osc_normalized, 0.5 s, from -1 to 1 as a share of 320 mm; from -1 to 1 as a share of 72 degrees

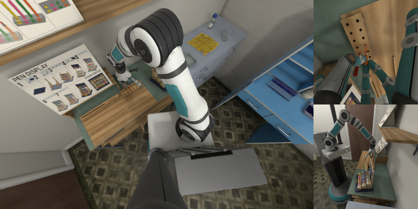R 469 359 1008, 0 0 -100, -76 65 0, 6, tips 0 -11 146, 110 -35 132, 6 9 147, -6 9 147, -110 -36 132. Base. Camera -2 183 1705, 36 -4 -93, -11 -99 0

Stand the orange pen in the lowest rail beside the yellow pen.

[0.000, 0.001, 0.020, 0.000, 0.000, 0.000, 1.00, 0.000, 0.000, 0.000, -0.023, 0.008, 0.018, 0.000, 0.000, 0.000, 0.000, 0.000, 0.000, 0.020, 0.006, 0.017, 0.000, 0.000, 0.000]
